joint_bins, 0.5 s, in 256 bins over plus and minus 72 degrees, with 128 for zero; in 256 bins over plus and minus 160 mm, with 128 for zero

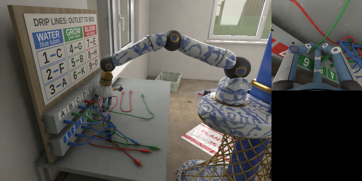R joints 21 64 27 56 -32 57 -74, 712 -116 66, 17 -6 -98, 20 98 -3, 6, tips 0 -16 146, 7 6 145, -4 7 143. Torso joints 513. Base. Camera 682 707 529, -16 -90 -40, -98 18 0

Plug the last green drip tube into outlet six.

127 118 121 151 118 100 143 22 128 133 125 122 125 122 133 125 123 128 128 128 128
